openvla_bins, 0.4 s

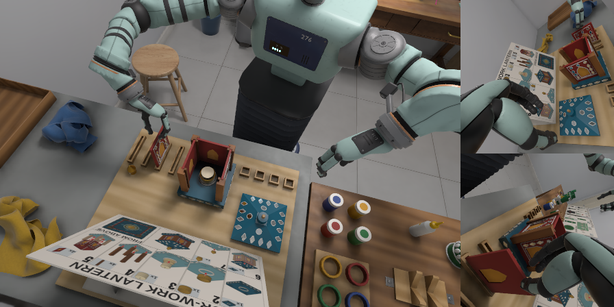R -208 -60 700, -13 76 64, 97 24 -9, 20, tips 13 23 105, 18 56 106, 3 56 105. L 211 24 511, -7 50 86, 94 -26 23, 39, tips 12 -14 105, 18 -65 106, 3 -65 106. Base. Camera 1543, 7 -50 -87

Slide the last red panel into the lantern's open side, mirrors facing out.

127 135 140 128 128 128 31 128 133 128 128 123 128 128 123 128 128 128 128 128 128 128 123 128 128 128 128 128 128 128 128 128 128 128 128
